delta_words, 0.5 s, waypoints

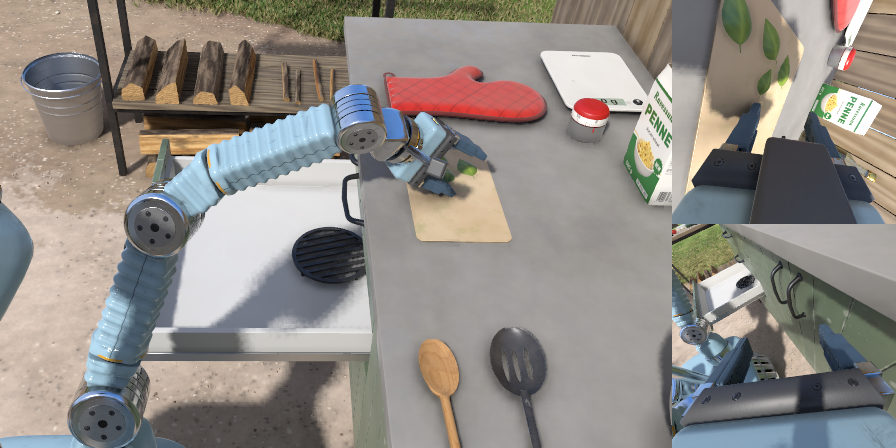R 29 768 182, 31 47 83, 92 7 -39, 94. L 231 661 880, 77 57 29, 53 -82 20, 65. Camera 1138, 4 66 75, 100 -6 0

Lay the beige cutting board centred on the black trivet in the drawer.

R right 0 tipaway 0 L left 111 up 4 away 38 tipleft 1 open 1
